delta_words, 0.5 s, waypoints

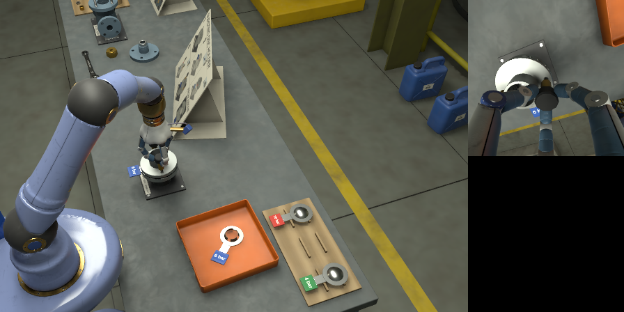R -223 1065 995, 0 100 -1, -52 -1 -86, 25, tips 0 -19 146, 18 11 147, -19 11 146. Base. Camera 1222, 0 73 68, 100 0 0

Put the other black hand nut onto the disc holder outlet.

R right 1 down 13 away 1 tipaway 0 close 15t500516492i479488488m522489487 B500500500
